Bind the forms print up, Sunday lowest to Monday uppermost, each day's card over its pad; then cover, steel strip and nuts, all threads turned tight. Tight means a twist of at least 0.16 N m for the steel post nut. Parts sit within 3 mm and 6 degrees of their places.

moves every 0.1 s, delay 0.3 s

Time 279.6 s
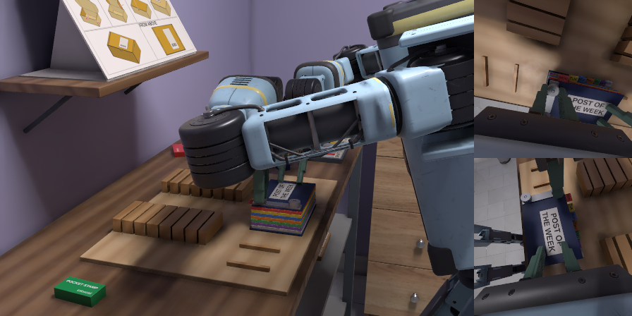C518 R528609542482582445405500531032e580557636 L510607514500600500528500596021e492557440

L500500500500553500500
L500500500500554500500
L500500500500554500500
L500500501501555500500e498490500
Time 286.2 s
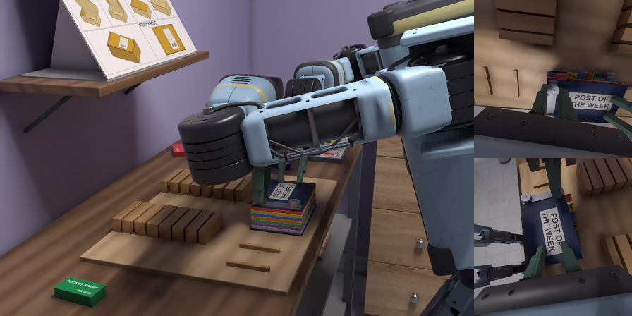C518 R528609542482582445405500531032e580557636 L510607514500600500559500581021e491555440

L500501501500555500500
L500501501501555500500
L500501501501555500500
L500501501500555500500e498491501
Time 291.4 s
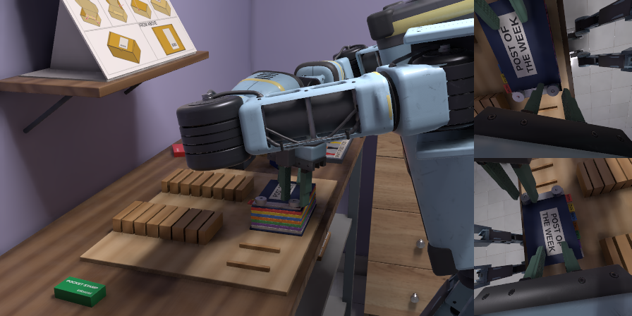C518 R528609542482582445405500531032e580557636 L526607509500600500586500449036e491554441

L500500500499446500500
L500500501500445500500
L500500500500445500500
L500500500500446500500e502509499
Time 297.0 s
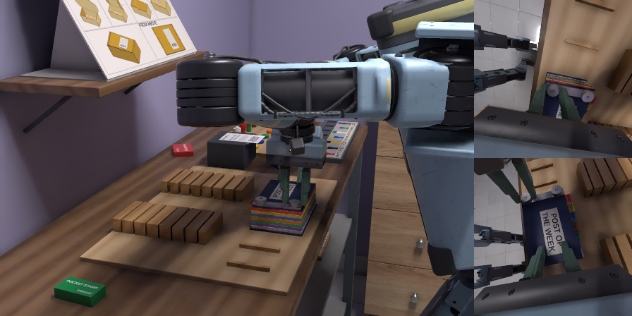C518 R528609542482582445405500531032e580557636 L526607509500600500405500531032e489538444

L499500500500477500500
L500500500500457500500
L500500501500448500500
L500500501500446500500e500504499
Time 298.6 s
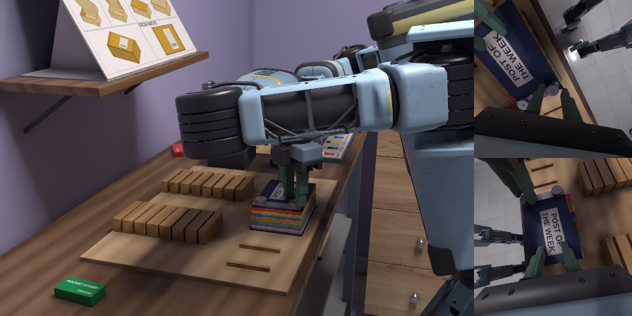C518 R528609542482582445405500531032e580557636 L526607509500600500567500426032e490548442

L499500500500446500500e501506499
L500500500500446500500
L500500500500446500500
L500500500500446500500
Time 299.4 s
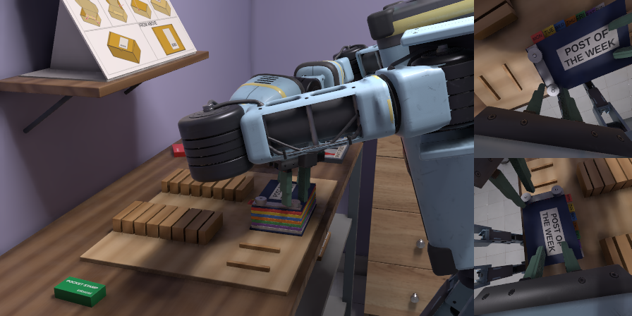C518 R528609542482582445405500531032e580557636 L526607509500600500569500573032e491556441

L499501500500445500500e502508500
L499500500500447500500
L500499501500452500500
L500500500500461500500
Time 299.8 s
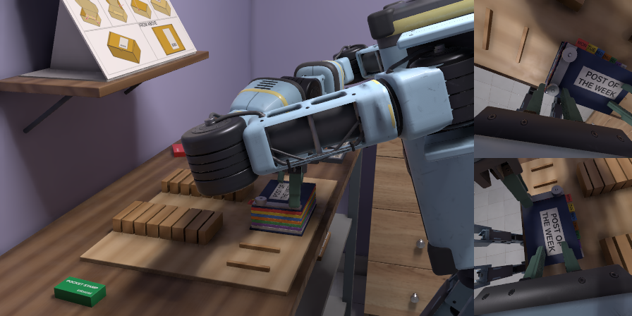C518 R528609542482582445405500531032e580557636 L526607509500600500492500600032e493561441

L500501500500477500500
hold
hold
L500500500500500500481
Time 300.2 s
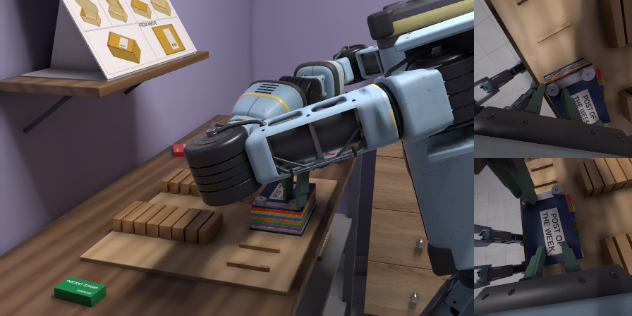C518 R528609542482582445405500531032e580557636 L526607509500600500440500580032e494564441

hold
hold
hold
L500500500500504500500
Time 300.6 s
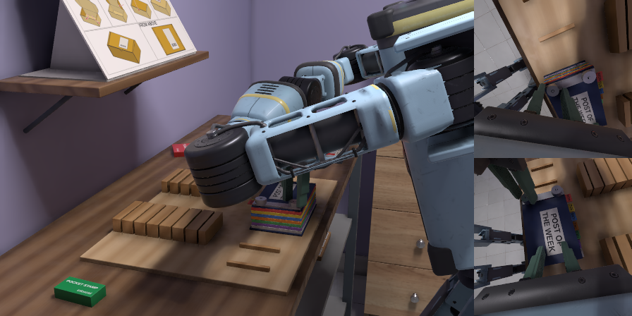C518 R528609542482582445405500531032e580557636 L526607509500600500439500579022e494564441

L500500500500523500500
L500500500500544500500e496488500
L500500500500553500500
L500500500500554500500
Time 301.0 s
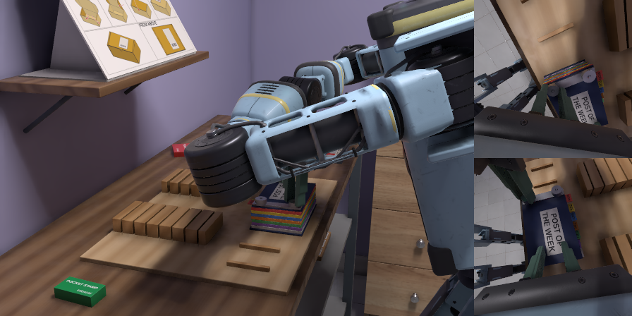C518 R528609542482582445405500531032e580557636 L526607509500600500452500587021e493563441

L500500500500554500500
L500500500500554500500
L500500500500554500500e497488500
L500500500500555500500
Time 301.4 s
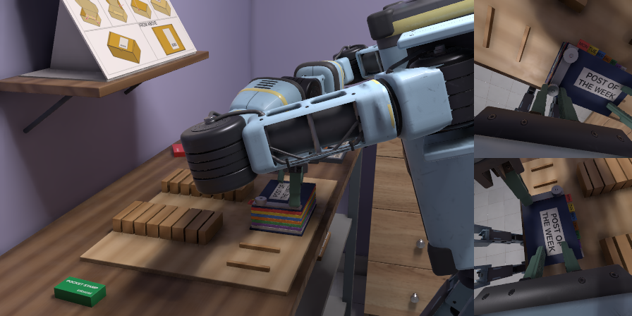C518 R528609542482582445405500531032e580557636 L526607509500600500530500595021e492559441

L500500500500555500500
L500500500500554500500
L500500500500554500500
L500500500501554500500e498489500
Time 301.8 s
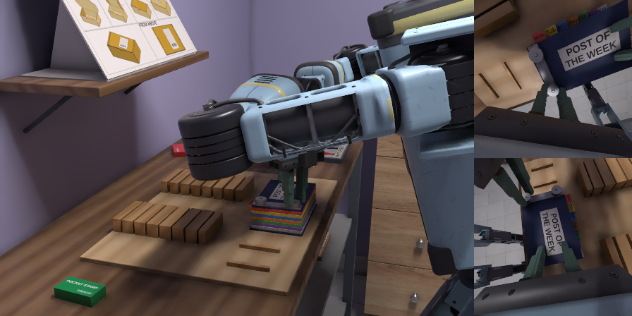C518 R528609542482582445405500531032e580557636 L526607509500600500591500542021e491554441

L500500500501554500500
L500500500500555500500
L500500500500555500500
L500500500500554500500
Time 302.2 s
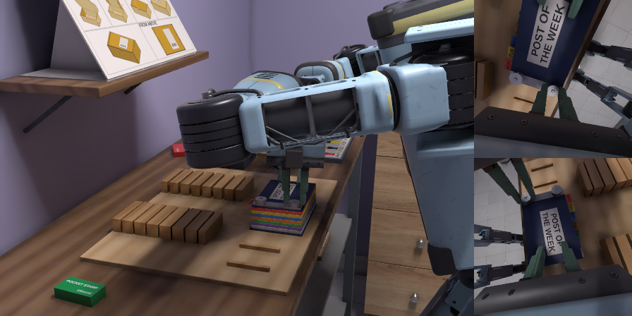C518 R528609542482582445405500531032e580557636 L526607509500600500593500462021e490550441

L500500500500554500500e498490501
L500501500500554500500
L500501500501554500500
L500500500501555500500
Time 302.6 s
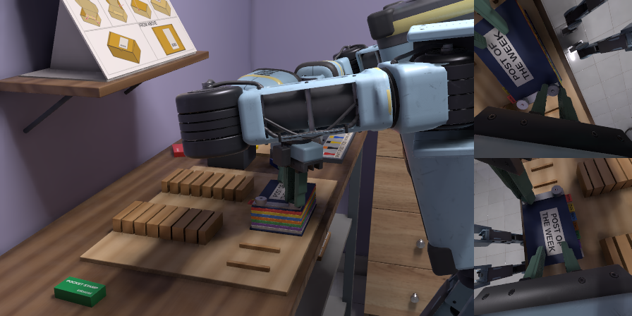C518 R528609542482582445405500531032e580557636 L526607509500600500535500406021e490546442

L500500500500555500500
L500501500500554500500e499491501
L500501499500554500500
L500501499500554500500
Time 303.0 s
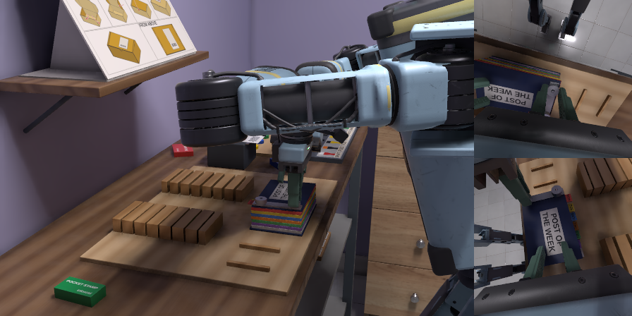C518 R528609542482582445405500531032e580557636 L526607509500600500445500416021e489544443

L500501499500554500500
L500501499500554500500
L500501499500549500500
L500501499500540500500
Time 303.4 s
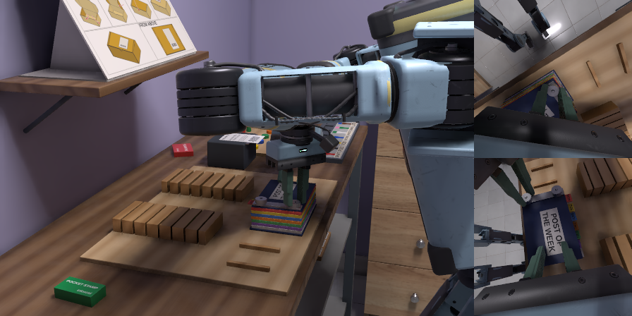C518 R528609542482582445405500531032e580557636 L526607509500600500404500473021e489540443

L500501499500523500500e500494501
hold
hold
L500501499500500500511
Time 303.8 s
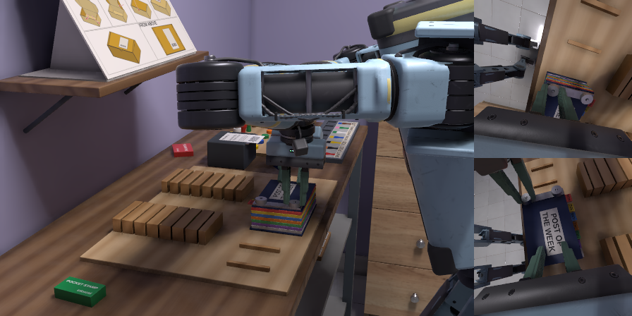C518 R528609542482582445405500531032e580557636 L526607509500600500405500530021e489538444

hold
hold
hold
L499499501500496500500
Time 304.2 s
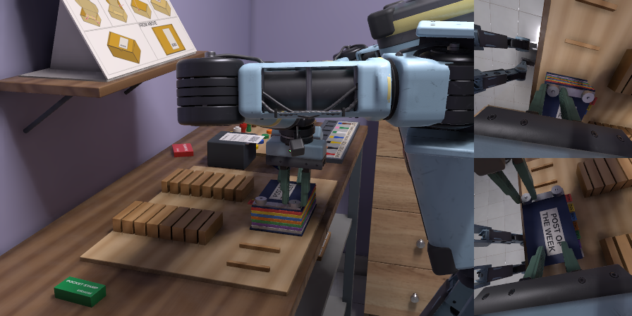C518 R528609542482582445405500531032e580557636 L526608509500600500405500531032e489538444

L500499501499477500500
L500500500499456500500
L500501500500448500500
L499500500500446500500
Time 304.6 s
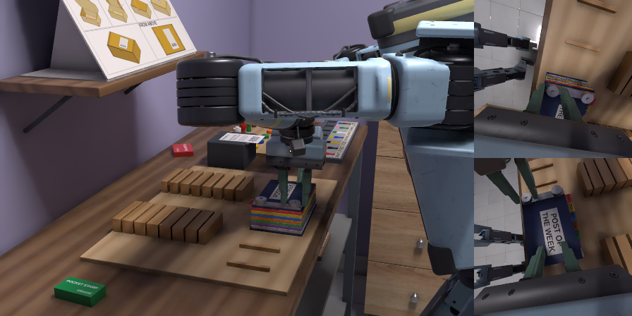C518 R528609542482582445405500531032e580557636 L526607509500600500401500516032e489538444

L500500500500446500500e500505499
L500500500500446500500
L500500501500445500500
L499500501500445500500
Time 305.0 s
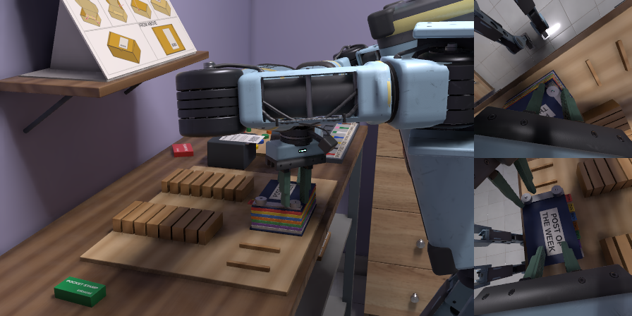C518 R528609542482582445405500531032e580557636 L526607509500600500420500440032e489542443

L499501500500446500500
L500500500500446500500e501505499
L500500500499446500500
L500500500499446500500
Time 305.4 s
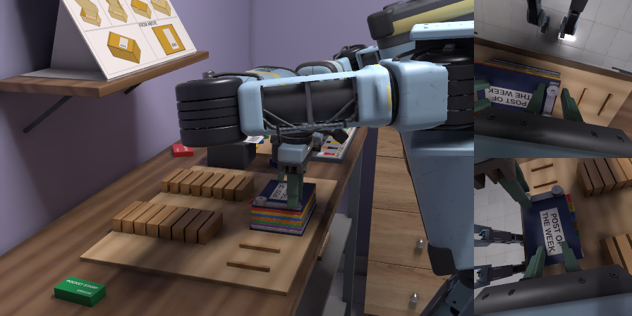C518 R528609542482582445405500531032e580557636 L526607509500600500490500400032e489545442

L500501500500446500500
L500500500500446500500e501507499
L500500500500445500500
L500500501500445500500
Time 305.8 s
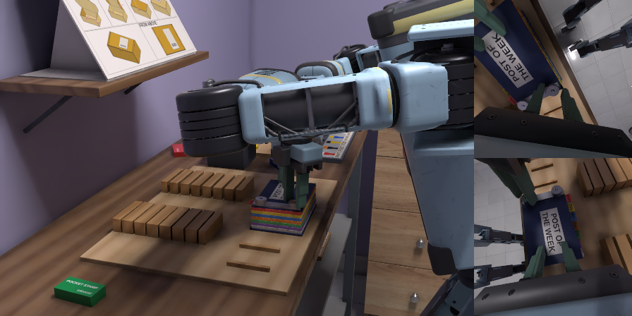C518 R528609542482582445405500531032e580557636 L526607509500600500567500425032e490549442

L500500500500446500500
L500500500500446500500e501506499
L500500500500446500500
L499500501500446499500
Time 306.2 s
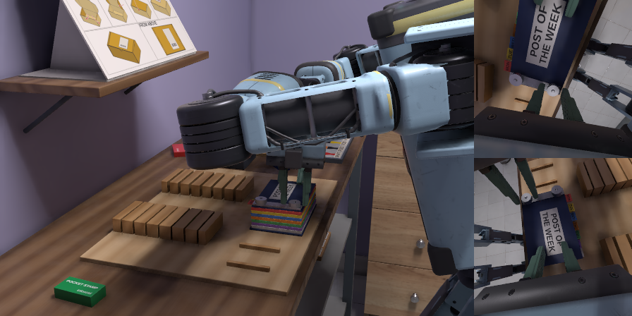C518 R528609542482582445405500531033e580557636 L526607509500600500600500499032e491552441

L500500501500446499500
L500500500500446500500e502508500
L500500500500446500500
L499500500500445500500
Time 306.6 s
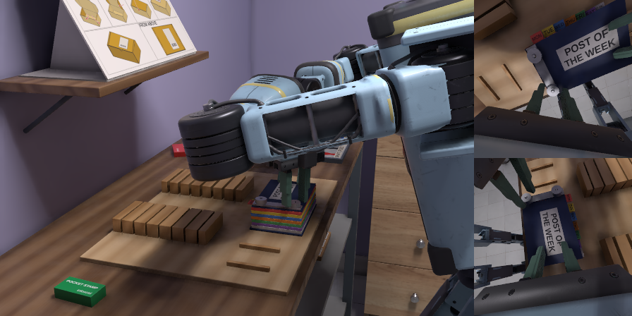C518 R528609542482582445405500531032e580557636 L526607509500600500569500573032e491556441

L500501500500445500500
L500500500500447500500e502509500
L500500500500453500500
L500500500500461500500
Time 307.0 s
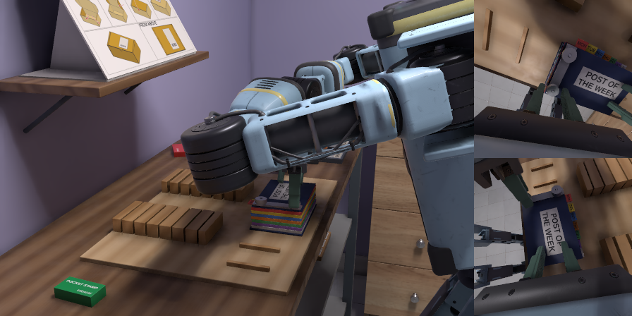C518 R528609542482582445405500531032e580557636 L526607509500600500493500600032e493561441

L500500500500477499500
L500500500500492499500
hold
L500500500500500500480
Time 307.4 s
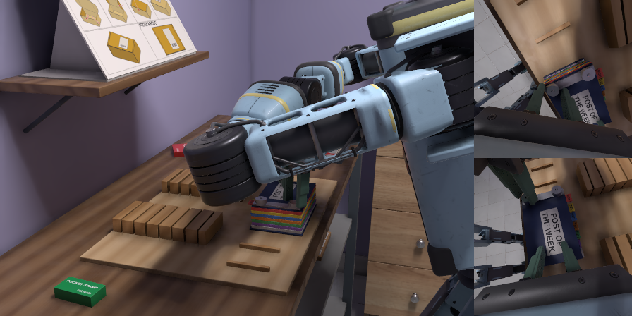C518 R528609542482582445405500531032e580557636 L526607509500600500440500580032e494564441

hold
hold
hold
L499500500500504500500
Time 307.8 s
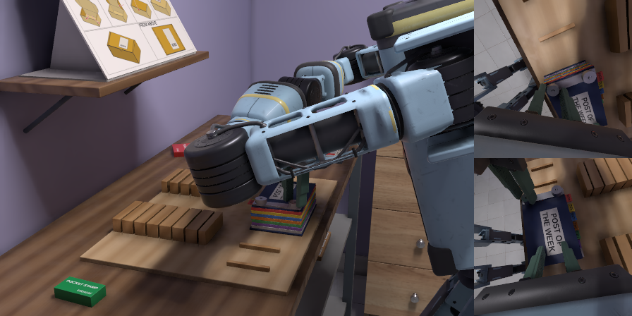C518 R528609542482582445405500531032e580557636 L526607509500600500439500579021e494564441

L500500500500523501500
L500501500500544501500e497488501
L500501500500553500500
L500501500500554500500
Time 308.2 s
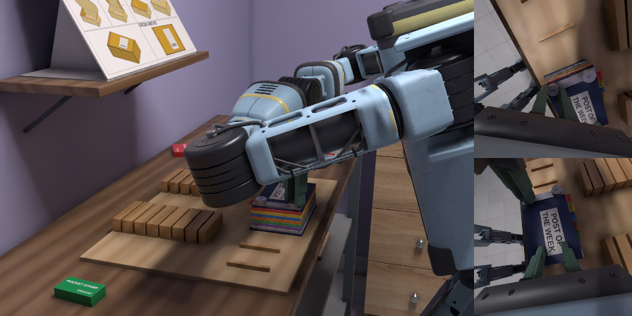C518 R528609542482582445405500531032e580557636 L526607509500600500460500592020e493563441

L500501500500554500500
L500501500500554500500
L500501500500554500500
L500501500500555500500e497488501
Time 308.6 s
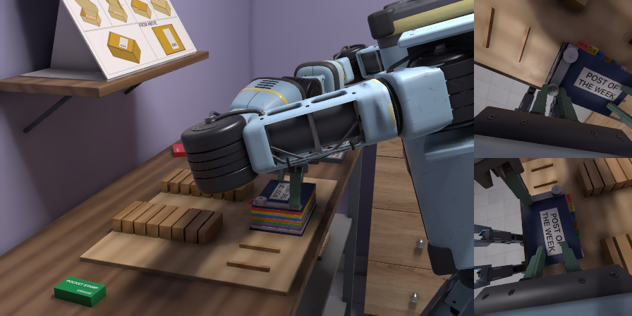C518 R528609542482582445405500531032e580557636 L526607509500600500530500595020e492558441

L500501500500555500500
L500501500500554500500
L500501500500554500500
L500501500500555500500
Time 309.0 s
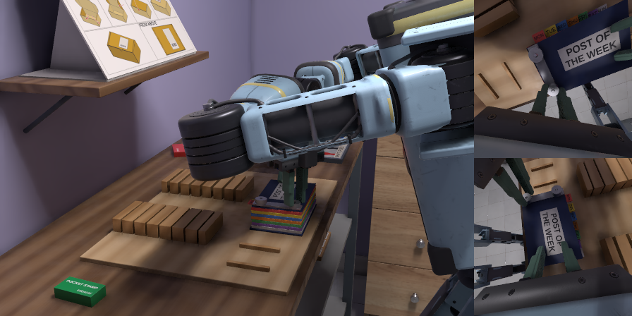C518 R528609542482582445405500531032e580557636 L526607509500600500591500542020e491554441

L500501500500555500500e498490501
L500501500500554500500
L500501500501554500500
L500501500501555500500
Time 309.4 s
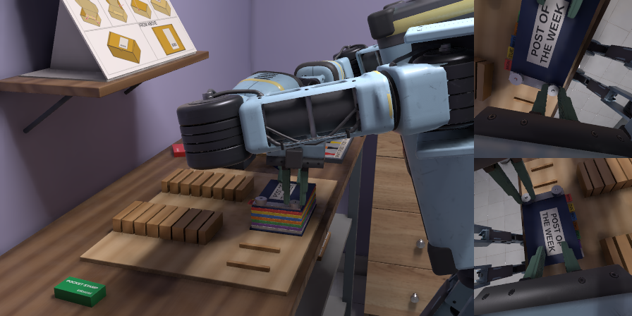C518 R528609542482582445405500531032e580557636 L526607509500600500592500462020e490550442

L500501500500555500500
L500501500500554500500e498490502
L500501500500554500500
L500501500500555500500
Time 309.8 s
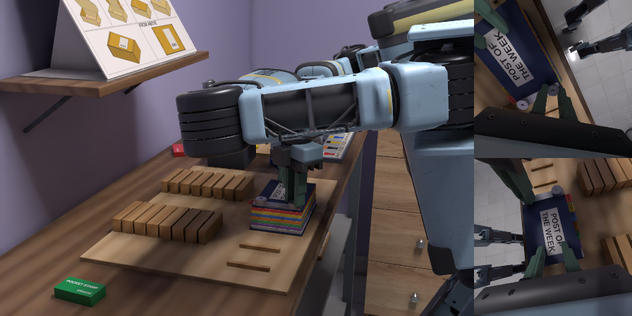C518 R528609542482582445405500531032e580557636 L526607509500600500534500406020e490547442

L500501500500555500500
L500501499501555500500
L500501499501555500500e500492500
L500501499500554500500
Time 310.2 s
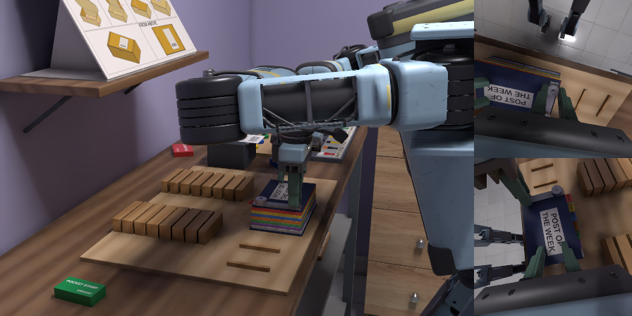C518 R528609542482582445405500531032e580557636 L526607509500600500454500411020e489543443

L500501499500554500500
L500501499500554500500
L500501499500549500500
L500501499500540500500
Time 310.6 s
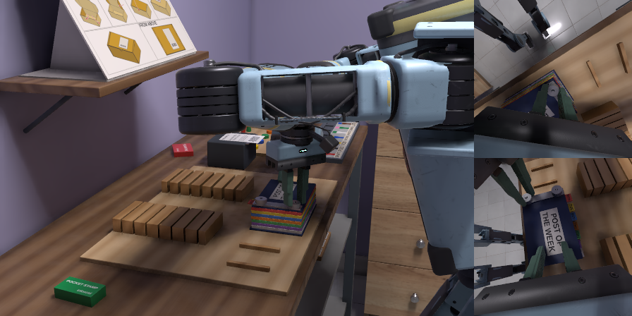C518 R528609542482582445405500531032e580557636 L526607509500600500404500473020e489540443

L500501499500523500500
L500501499499508500500
hold
hold
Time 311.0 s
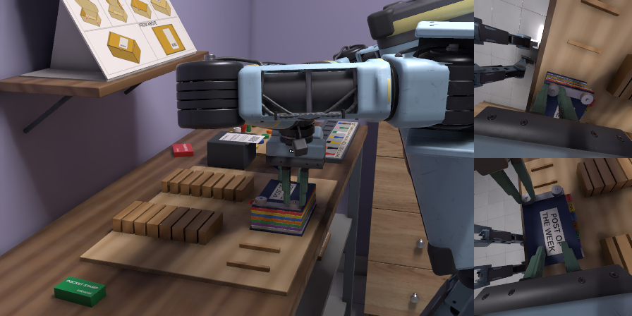C518 R528609542482582445405500531032e580557636 L526607509500600500405500530020e489539444

L500501499500500500512
hold
hold
hold
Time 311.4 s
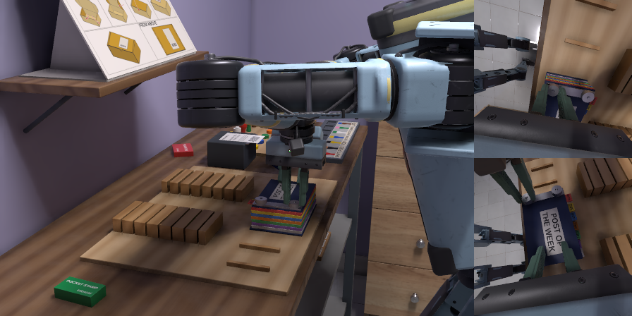C518 R528609542482582445405500531032e580557636 L526607509500600500405500531021e489538444

L500500501500496500500
L500500501500477500500e500499501
L499500500500457500500
L499500500500448500500
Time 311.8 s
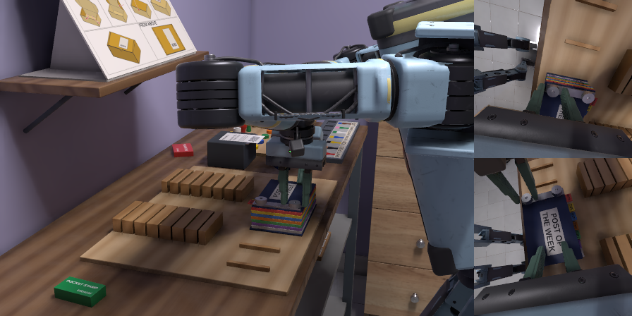C518 R528609542482582445405500531032e580557636 L526608509500600500404500529032e489539444

L500500500499446500500
L500500501500445500500
L500500501500445500500e500505499
L500500500500446500500
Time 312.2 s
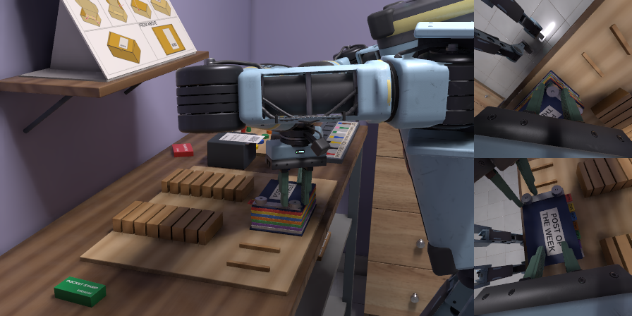C518 R528609542482582445405500531032e580557636 L526608509500600500409500458032e489541443

L499500500500446500500
L500501500500446500500
L500500500499446500500e501506500
L500500500500446500500
